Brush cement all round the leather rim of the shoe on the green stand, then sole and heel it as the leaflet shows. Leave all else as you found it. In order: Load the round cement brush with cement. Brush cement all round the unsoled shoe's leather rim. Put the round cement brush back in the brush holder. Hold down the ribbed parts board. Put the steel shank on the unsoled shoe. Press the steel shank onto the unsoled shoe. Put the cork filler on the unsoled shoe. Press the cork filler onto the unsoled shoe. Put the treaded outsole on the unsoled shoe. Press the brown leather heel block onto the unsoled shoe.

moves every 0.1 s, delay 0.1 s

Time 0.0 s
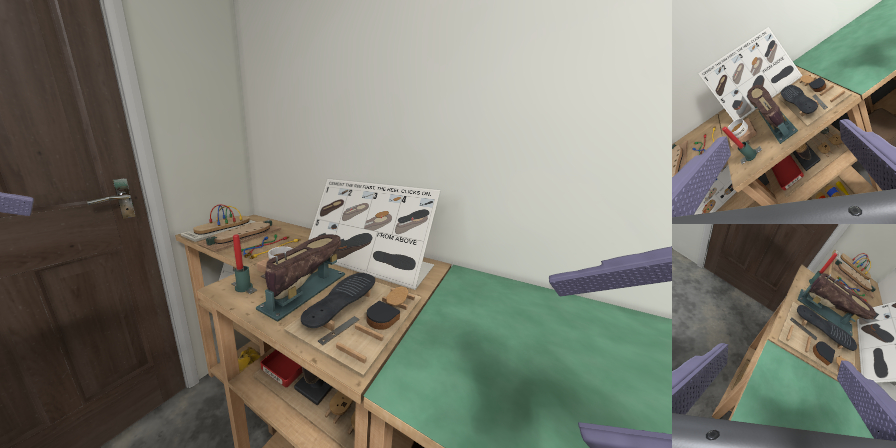C518 R552548303437555555539461584128e627562221 L409531324570538560551531420128e369565240 E526518

hold
R500498500 L500498500
R500492500e500492500 L500492500e500492500
R500484500e500484500 L500484500e500484499
R500478500e500479501 L500478500e500479501
R500474500e500476503 L500474500e499476503
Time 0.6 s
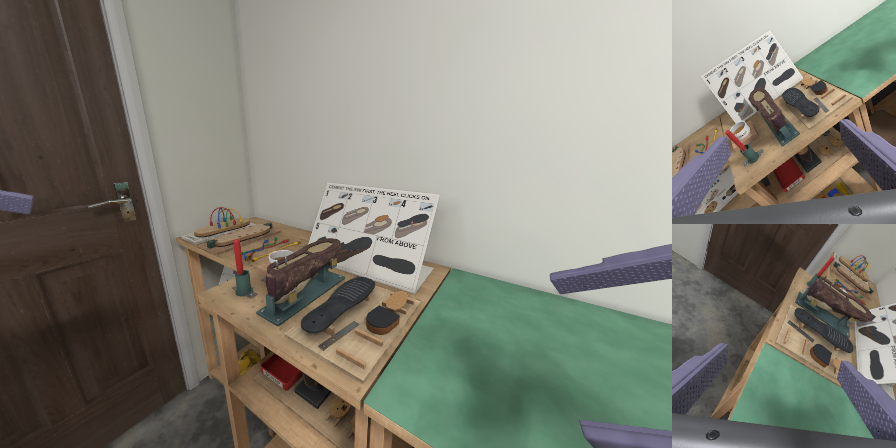C518 R552547303437555555539461584128e627562222 L409530324570538560551532420128e369565241 E526518

R500478500e500479502 L500478500e499479502
R500485500e500485500 L500485500e500485500
R500486500e500486499 L500486500e501486499
R500482500e500482499 L500482500e501482499
R500479500e500478500 L500479500e500479500
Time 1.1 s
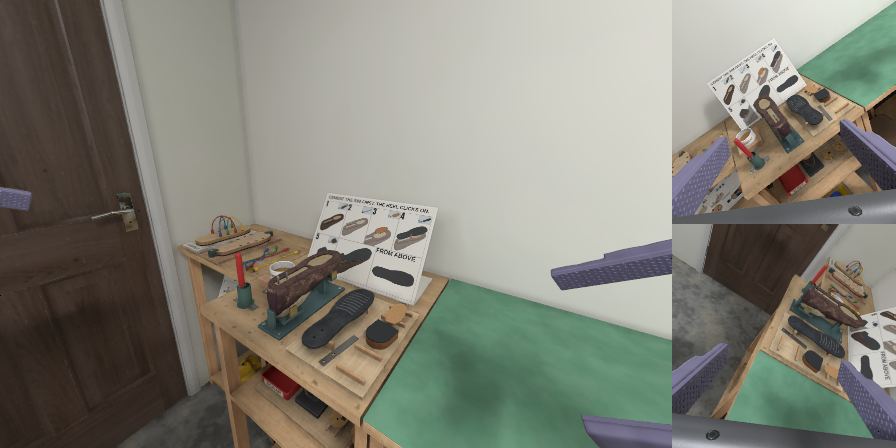C518 R552547303437555555539461584128e627561222 L409529324570538560551532420128e369564241 E526518

R500480500e500480500 L500480500e500480500
R500480500e500480500 L500480500e500480500
R500482500e500481498 L500483500e501481498
R500489500e501485496 L500489500e501486496
R500496500
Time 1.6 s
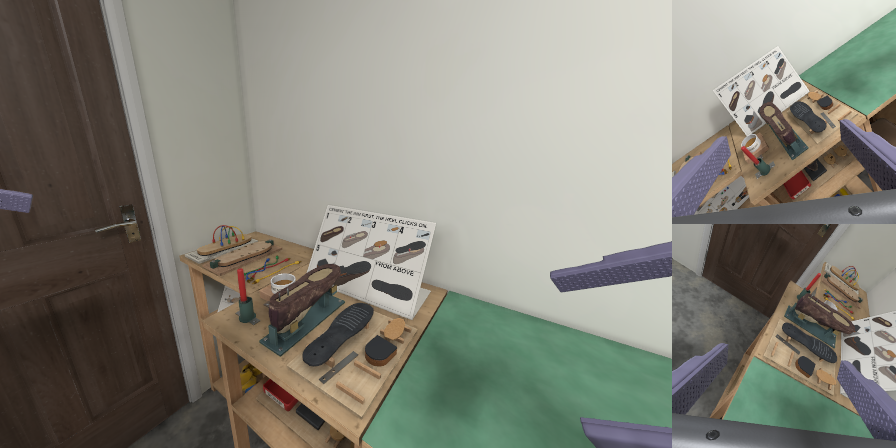C518 R552548303437555555539461584128e627562221 L409530324570539560551531420128e369565240 E526518

L500499500
hold
hold
hold
R501501500500502500500 L506502501499500501500
R502502500499505501500 L514506503498500501500
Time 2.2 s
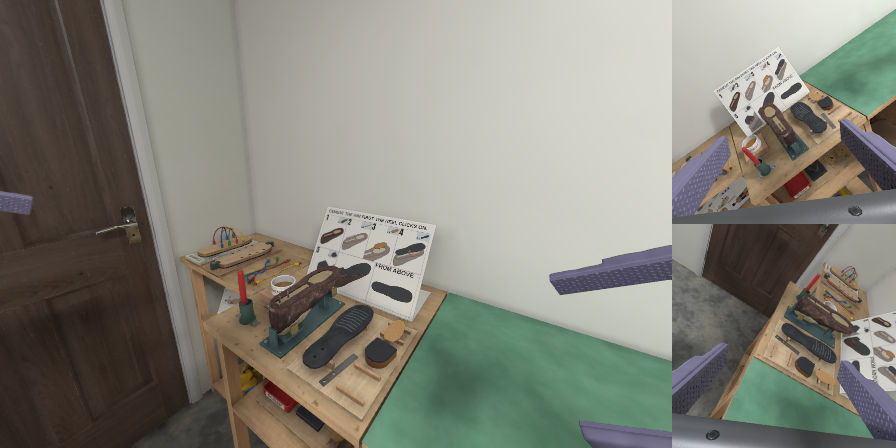C518 R552548303437555555539461584128e628561221 L409530324570539560551531420128e369565240 E526518

R504505499497509502500 L525511505496499502500
R506507499496513503500 L535516507494499503500
R507508499496516503500 L543519509493499504500
R508509498496517503500 L547521509493499505500
R508509498496517504500 L547522509493498505500
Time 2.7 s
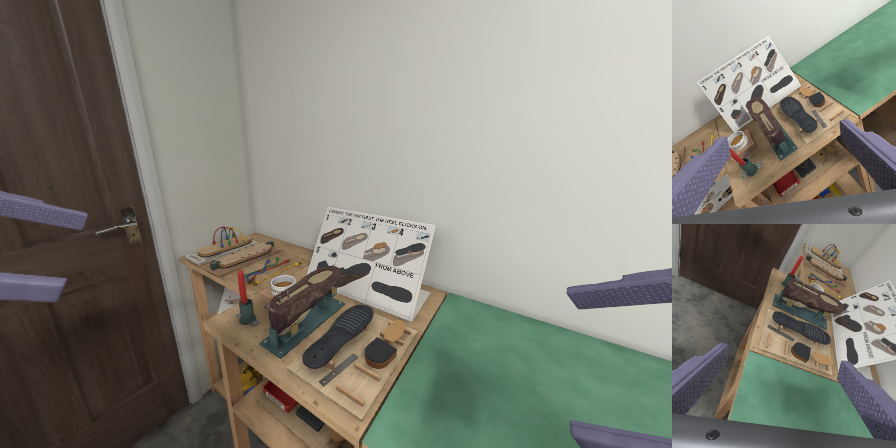C518 R555551302449556565559468574128e629560214 L427538328567549556551526418128e368560242 E526518

R508509498495517504500 L547521509493498504500e497483521
R508509498495517503500 L548521510493499504500
R508509498495517503500 L548521510493499504500
R508509498495518504500 L547521509493499504500
R508509497496518504500 L547521509493499504500
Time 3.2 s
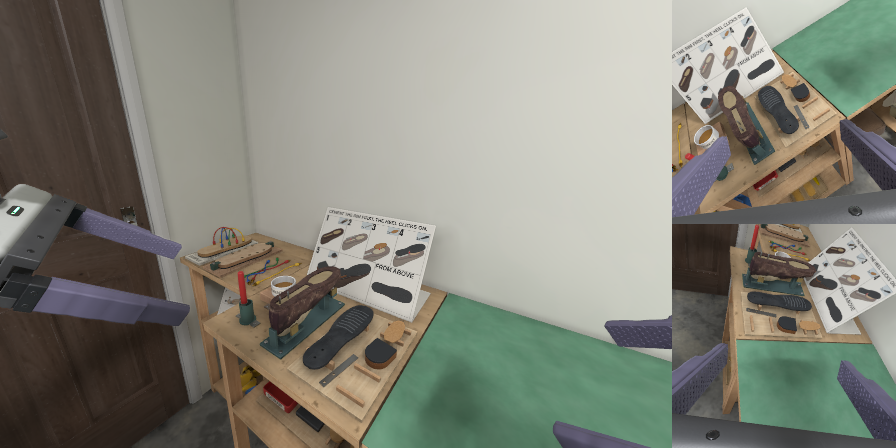C518 R559556301466559573580478556128e630558211 L451550333561561551551520416128e367552254 E526518

R508510497496517504500 L548521510493498504500
R508510497495517503500 L548520509492498504500
R508510497495517503500 L547520509492499504500
R508510496495518504500 L547521510493499504500e543512571
R508509496495518504500 L548520509493498504500e549509564
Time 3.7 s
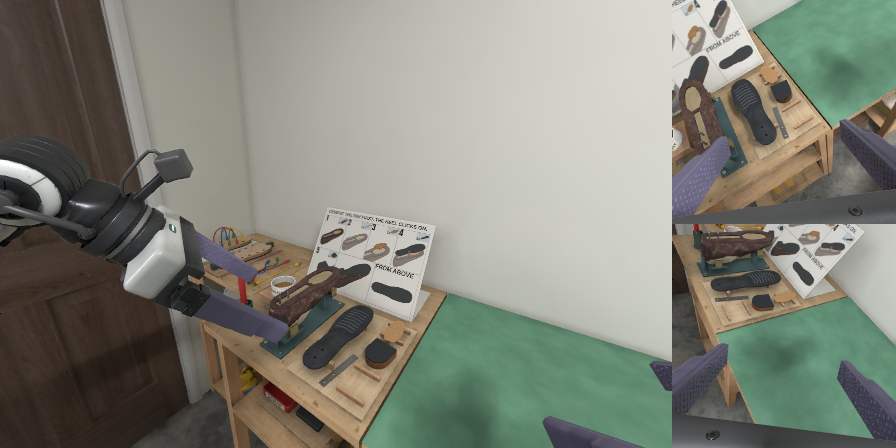C518 R564562299487564576595487527128e629555216 L477562339554573543552511415128e377549291 E526518

R508509496495517503500 L549519508493498504500e552507555
R508510496495517503500 L548521508493499505500e553505545
R508511495495517504500 L547521509493499505500
R508509495496518504500 L544518508494499504500
R508510495496518503500e495482512 L540516506494499503500
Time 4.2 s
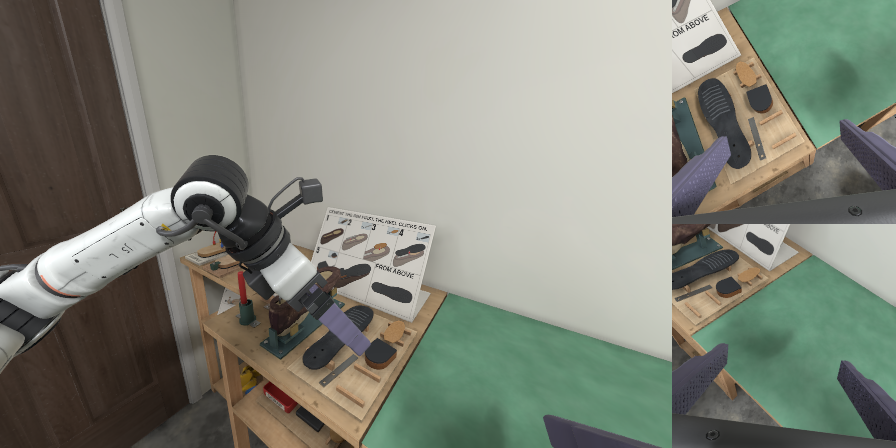C518 R569568297509571570600496491128e626551227 L506575344545584532554503416128e412553323 E526518

R507510495495517503500e497475506 L528512505496499502500
R507509494495517504500e495474505 L517507503498500501500
R506509493495517504500e495476505 L508503501
R507510493495517504500e494477504
R507510494495518504500e494477504
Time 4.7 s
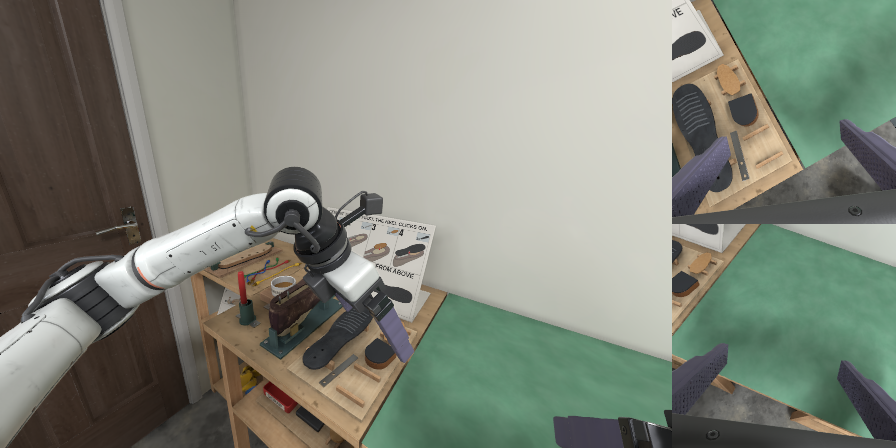C518 R573573294526578557591500459128e623537230 L517579346541587527554501416128e421554327 E526518

R507510494496518503500e492475504
R506509494496517503500e492477503
R506509494495517504500e492479502
R505509494495516504500e492481503
R504508494496514503500e494485502
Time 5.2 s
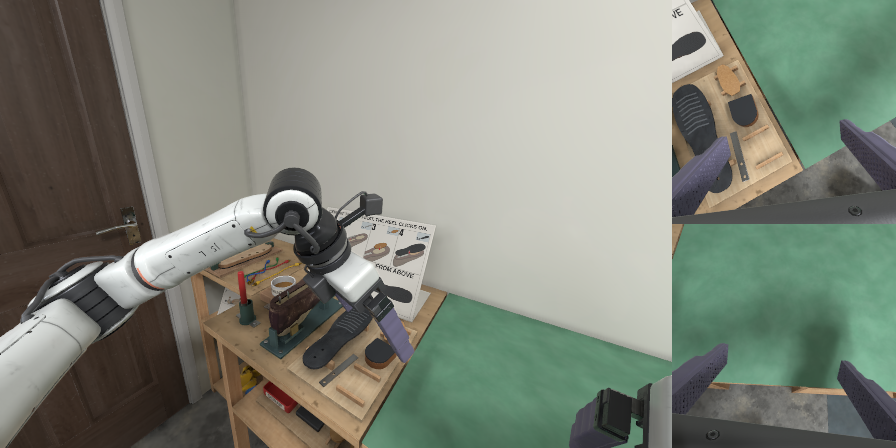C518 R576578291536584541574501433128e620527232 L517579346542587528554501416128e421554327 E526518

R503506496497510502500e495489501
R502503498498506501500e497493500
R501501499
hold
hold
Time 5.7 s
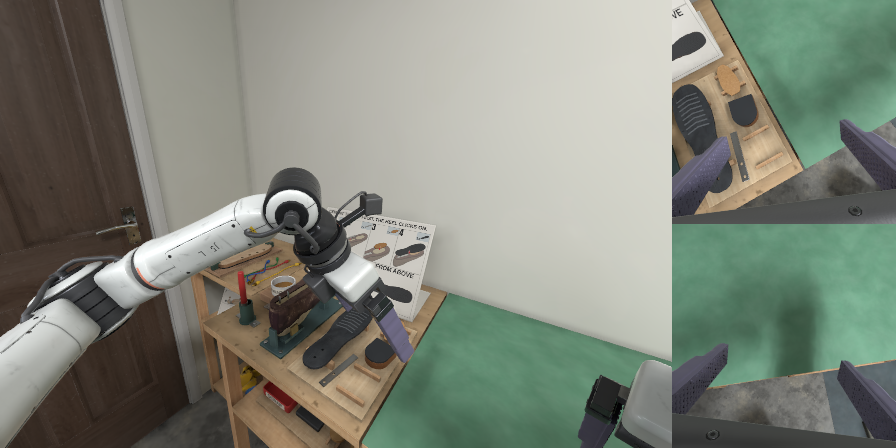C518 R578580289540587531562500421128e617522233 L517579346542587528554500416128e421554327 E526518

hold
B500500502
B500500508
B500500518
B500500528
L499500501 B500500536
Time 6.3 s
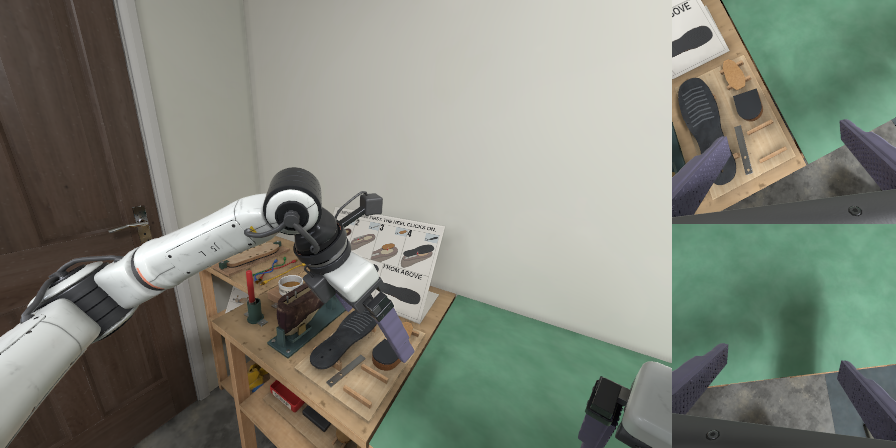C518 R578581289539587531562500422128e617522231 L517579346542587528554501416128e422554328 E526518

B500500544
R499500501 L499500500 B500500552
B500500559
L499500500 B500500565
L499500500500499500500 B500500570
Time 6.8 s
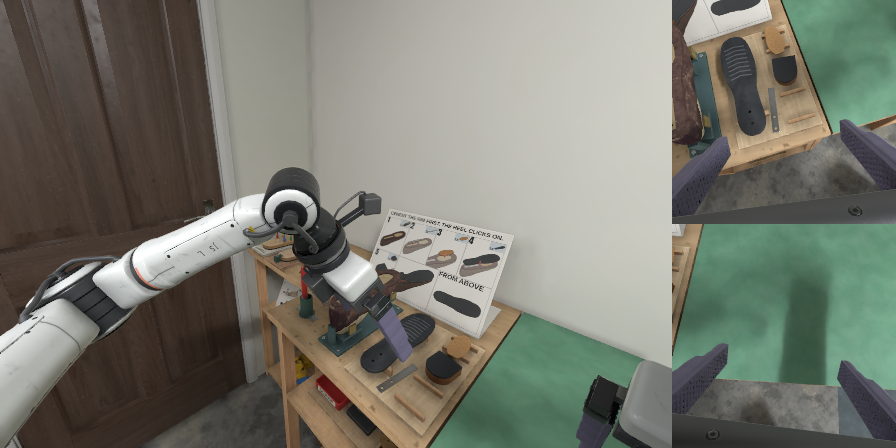C518 R577581289539587531562500422128e617522233 L516579346542587528554500416128e421554327 E526518

B500500574
B500500577
B500500579
B500500580
B500500579
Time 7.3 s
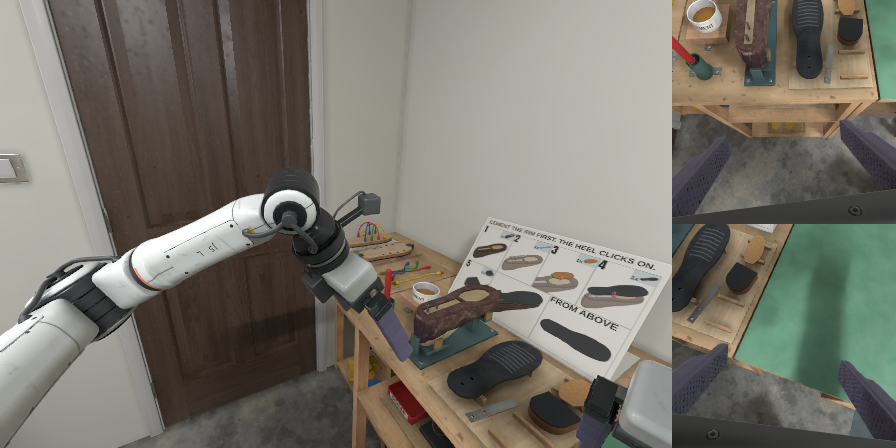C518 R577581289539587531562499422128e618522229 L516579346542586528555500417128e424554329 E526518

B500500577
B500500575
B500500572
B500500567
B500500561
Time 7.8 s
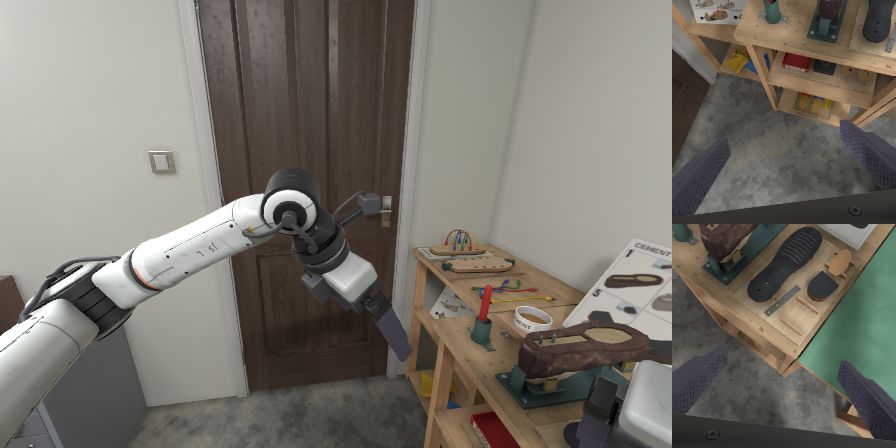C518 R577581289540587531562499422128e618522230 L516579346542586528555500417128e424554328 E526518

B500500554
L501500500 B500500547
B500500539
B500500530
R501500499 B500500521
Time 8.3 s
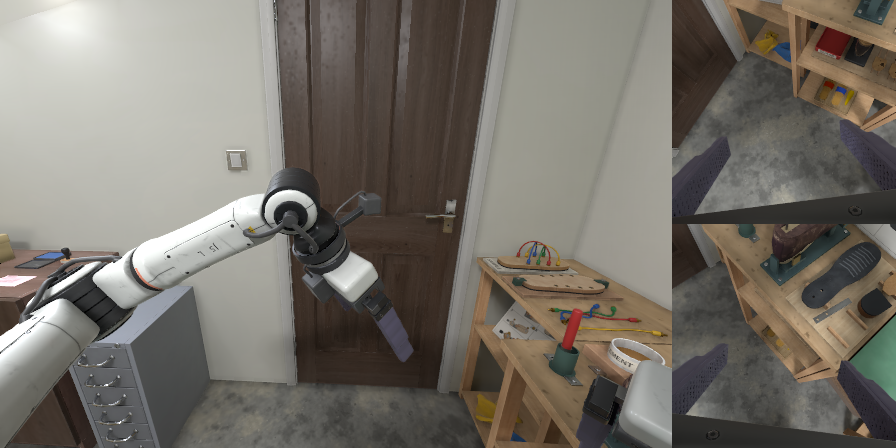C518 R577581289540587531562499422128e617522232 L516579346542586528555500417128e422554327 E526518

L501500499 B500500512
L502500499500501500500 B502500504
L501500500 B508500500
B519500500
B530500501
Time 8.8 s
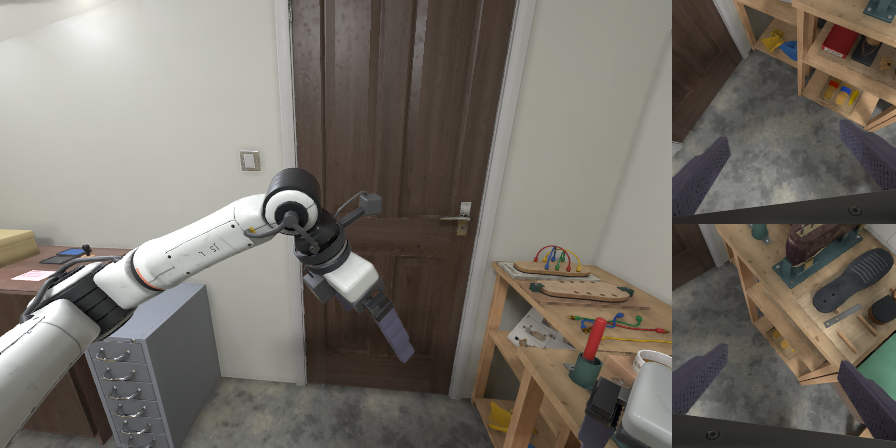C518 R578580289540586531562500422128e617522232 L517579346542586528554501416128e421554326 E526518

B541500501
B549500501
B556500502
B561500502
B564500502
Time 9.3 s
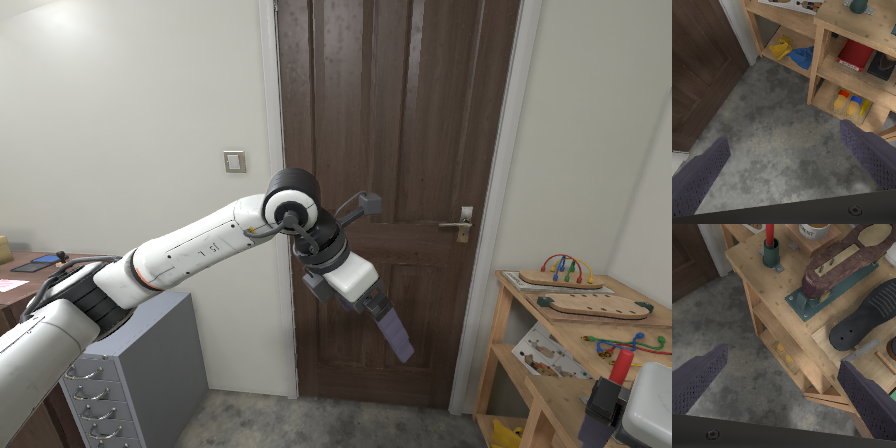C518 R578580289540586531562500422128e616522230 L517579346542586528554500416128e420554324 E526518

B565500502
B564500502
B561500501
B556500501
B550500501
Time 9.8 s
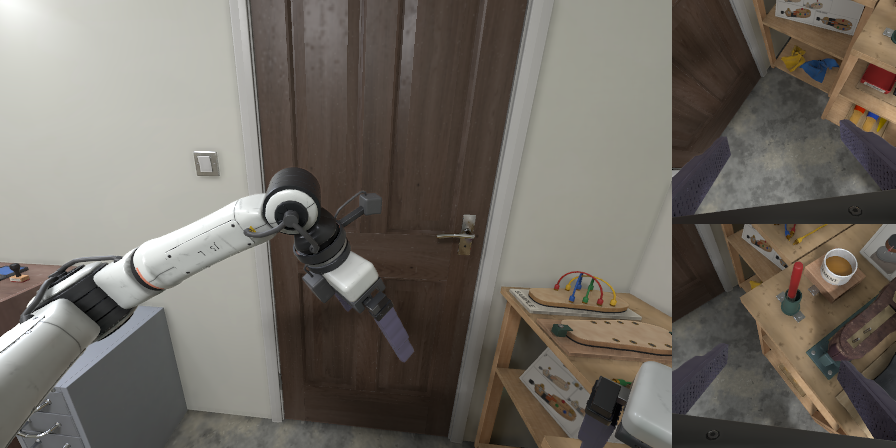C518 R578581289539587531562500422128e616522230 L517579346542587527554500416128e420554324 E526518

B542500501
B532500501
B522500501
B511500501
B503500497
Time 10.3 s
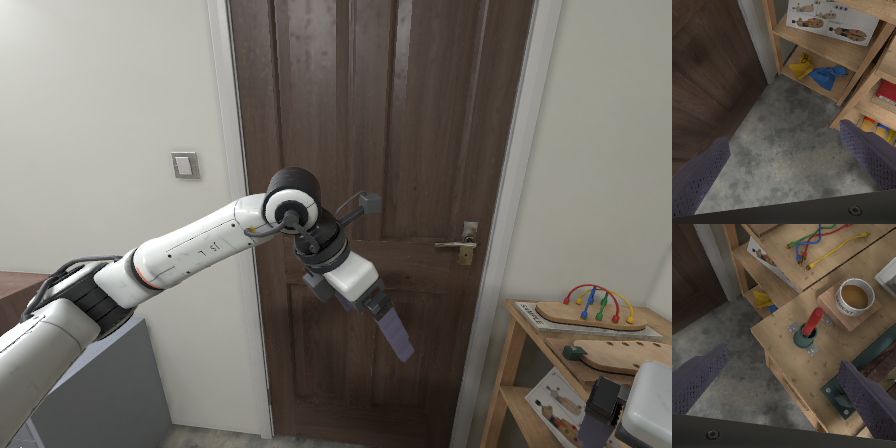C518 R578581289539587531562499422128e617522232 L517579346542587527554500416128e421554326 E526518

B499500488
B499500477
R501500499 L501500500 B500500466
B501500456
R501500500500501500500 L501500500 B501500447
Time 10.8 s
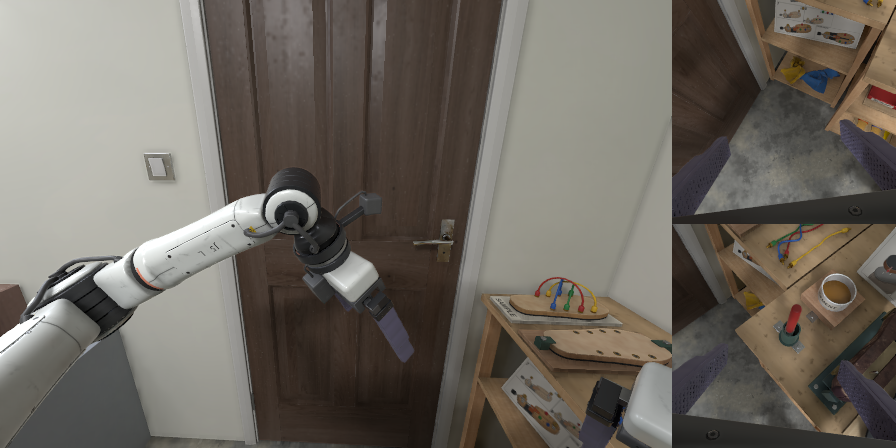C518 R578581289540587531562499422128e617522235 L517579346542586528554500416128e419554325 E526518

R501500500 L501500500 B500500440
B500500434
R500500499 B500501428
L501500500 B500501425
B500500423
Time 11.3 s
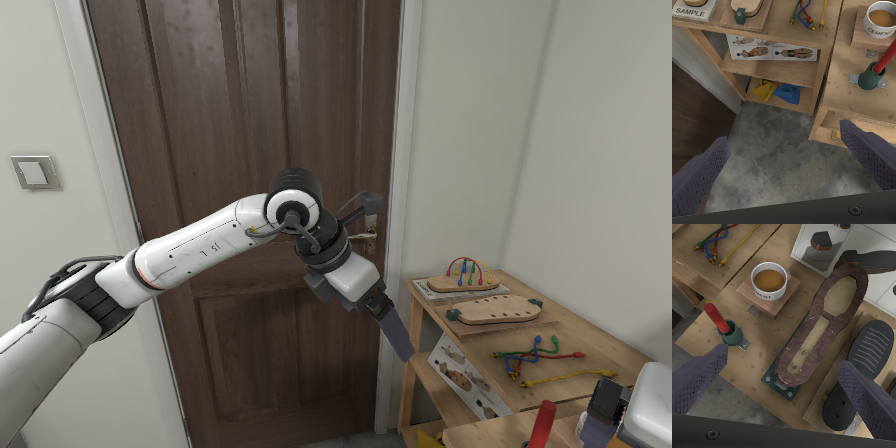C518 R578581289540587530561500421128e617522236 L517579346542587527554500416128e418554325 E526518

B500499424
B500500425
B500500429
B500500434
B500500441
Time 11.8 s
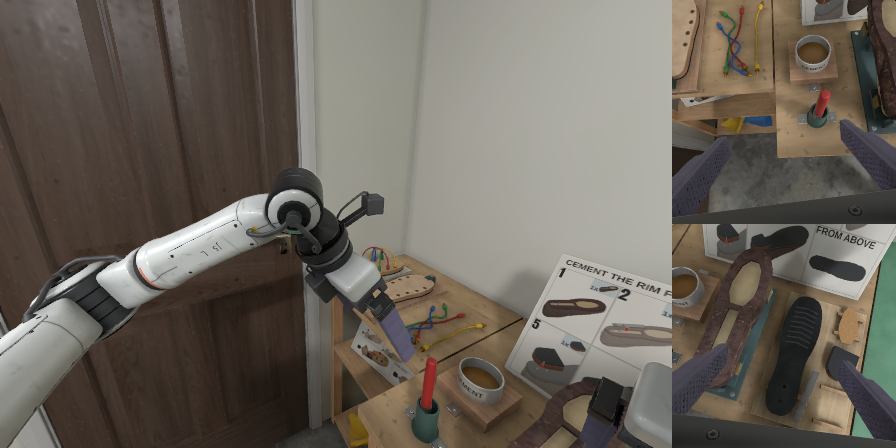C518 R578581289540587531562500421128e617522236 L517579346542587527554500416128e419554325 E526518

B500500449
R500500500500500500500 L499500500 B500500458
B500500468
R499500500 L499500500 B500500479
R499500501 B500500490
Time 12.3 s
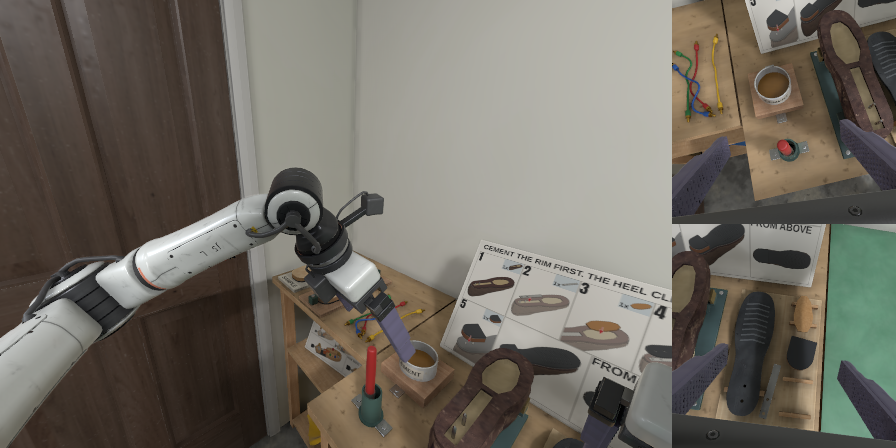C518 R578581289539587531562500421128e617522233 L517579346542587528554501416128e421554326 E526518

R499500501 L498500500
hold
hold
hold
L500500500 E496503
E476519
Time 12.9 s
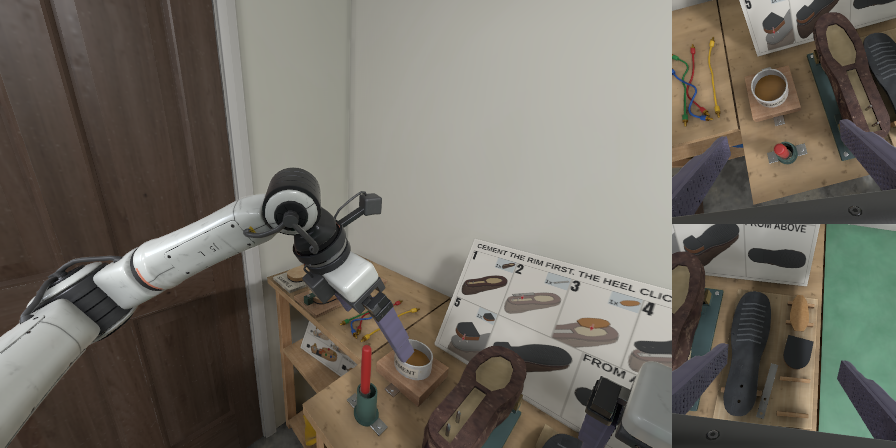C518 R578581289540587531562500421128e617522233 L516579346542586528555500416128e421554326 E526518

E445544
E415568
E399581
E404577
E429557
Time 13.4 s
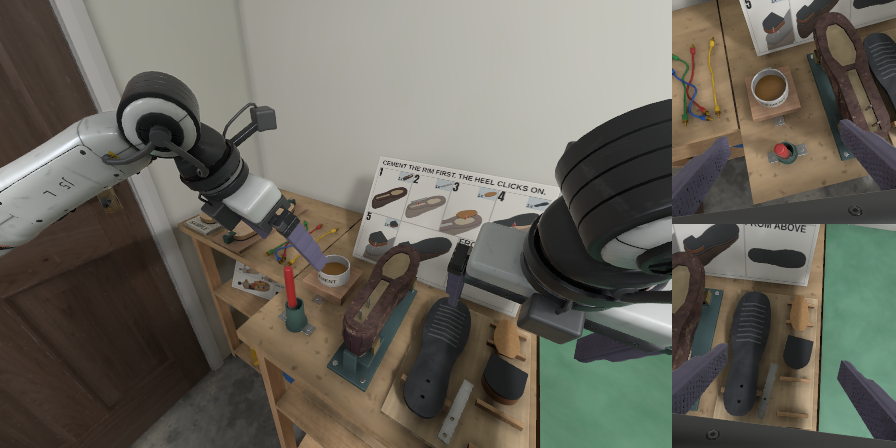C537 R548574315524587544588500453128e607515280 L469573343527586542584500445128e389548286 E502537

hold
hold
hold
hold
hold
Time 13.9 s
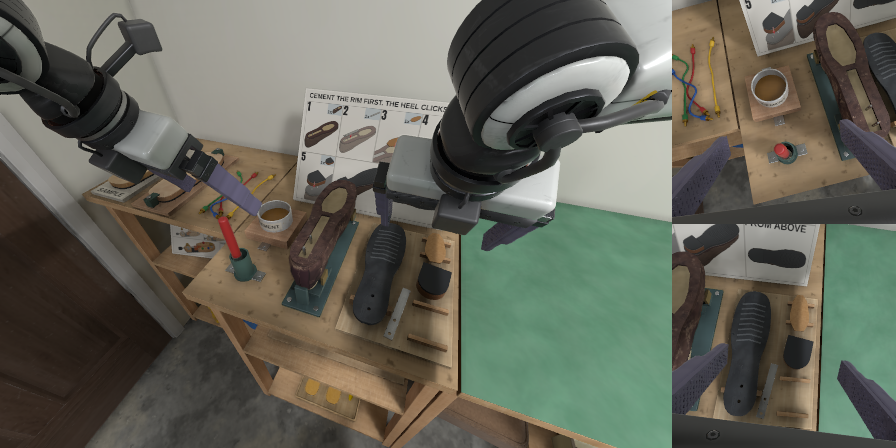C544 R536572321518587547594500465128e599513294 L454571338521586546590500457128e383545271 E494543

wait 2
L499506501500499500460
L499513501500498500460
L497524502500496500460
L496534504500494500500
L496543505500493499460
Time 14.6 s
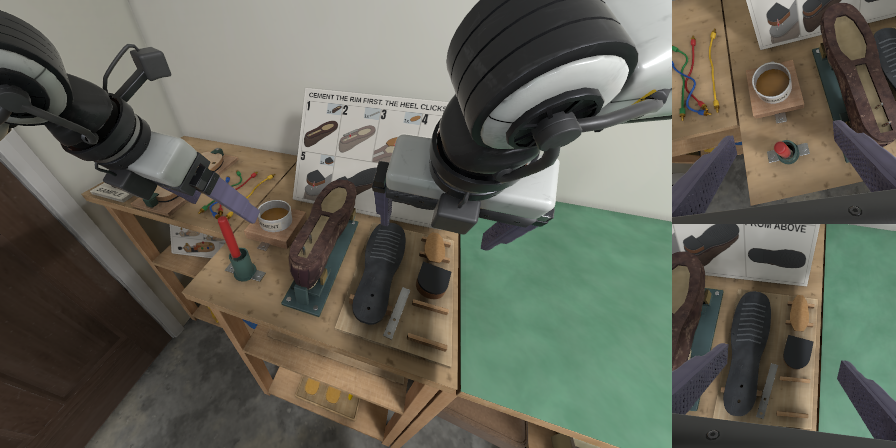C544 R536572321518587547594500465128e599513294 L453581339518587547593500463091e382550269 E494543

L497547505500494500460
L499543505500497500469
L501535505500499500500
L500525503
L500516501
